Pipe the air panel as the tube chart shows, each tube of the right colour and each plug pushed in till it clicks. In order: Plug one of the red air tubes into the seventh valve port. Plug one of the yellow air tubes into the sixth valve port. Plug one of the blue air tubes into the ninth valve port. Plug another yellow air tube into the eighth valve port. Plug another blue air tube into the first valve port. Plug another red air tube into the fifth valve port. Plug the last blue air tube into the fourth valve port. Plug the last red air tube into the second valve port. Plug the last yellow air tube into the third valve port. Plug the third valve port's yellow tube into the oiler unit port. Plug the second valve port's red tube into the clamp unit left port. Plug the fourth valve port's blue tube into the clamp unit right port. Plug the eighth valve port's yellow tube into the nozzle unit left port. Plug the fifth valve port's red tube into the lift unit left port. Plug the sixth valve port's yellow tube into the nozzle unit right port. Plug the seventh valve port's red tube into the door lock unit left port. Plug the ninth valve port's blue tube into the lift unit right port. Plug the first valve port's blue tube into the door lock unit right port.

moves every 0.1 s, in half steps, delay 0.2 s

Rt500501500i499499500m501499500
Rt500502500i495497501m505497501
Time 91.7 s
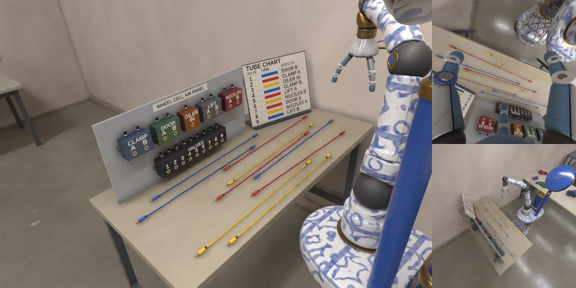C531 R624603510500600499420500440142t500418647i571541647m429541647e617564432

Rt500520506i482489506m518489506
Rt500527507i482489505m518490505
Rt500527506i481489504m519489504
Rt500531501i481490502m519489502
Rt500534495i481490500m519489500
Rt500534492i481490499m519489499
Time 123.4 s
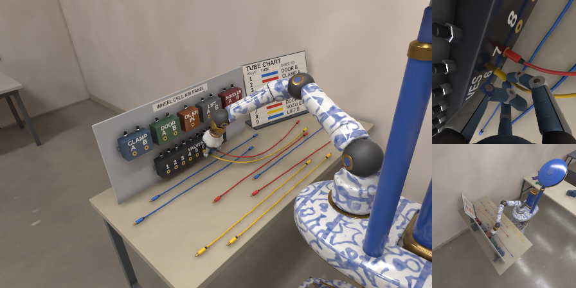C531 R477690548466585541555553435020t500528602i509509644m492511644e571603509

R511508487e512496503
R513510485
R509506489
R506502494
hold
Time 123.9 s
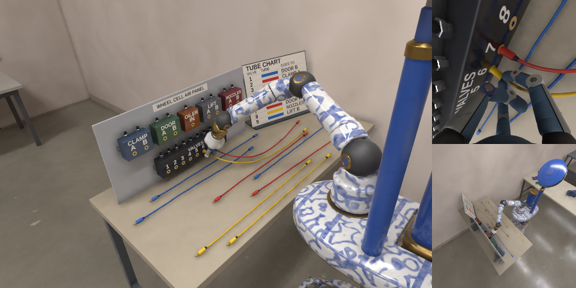C531 R479692546466584541555554436014t500528600i508499642m491501643e573602509

hold
hold
Rt500500502i507504502m495504500
Rt500500499i507504499m493504499
Ri507505499m493505499
Ri508506501m491506501
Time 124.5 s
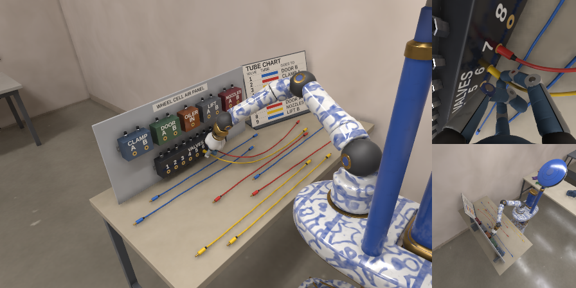C531 R479692545466584541555554436016t500528601i510498642m489500642e573602509

Ri508509504m494507503
Rt500500501i504508505m497506504
Rm500503504
Rt500500502m501501502
Rt500500502i499501501m502501501
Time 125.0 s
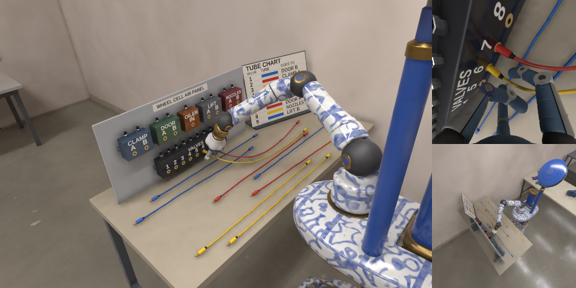C531 R479692545466584541555554436032t500528600i520509645m480509645e573602509

hold
hold
R509478489i499500500
R523456479500502500500
R535446478500510500500
R539452486500520500500
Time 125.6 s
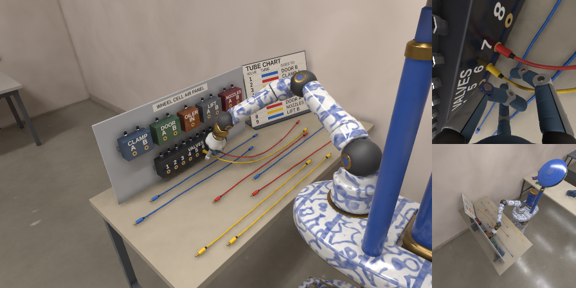C531 R481689543466584541555554436031t500528602i519510647m482511646e576597508

R538472498502530500500
R533490510504534502500
R529500516504536502500
R529500516504538500500
R531500516504536500500e486502497
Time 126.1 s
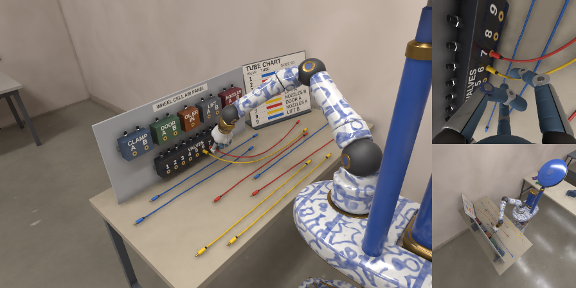C531 R490681543475583550537556426031t500528602i518510647m482511646e577589503

R529502516504536500500
R529506518504538500500
R529506516504538500500
R529506514504536500500
R529506516504536500500
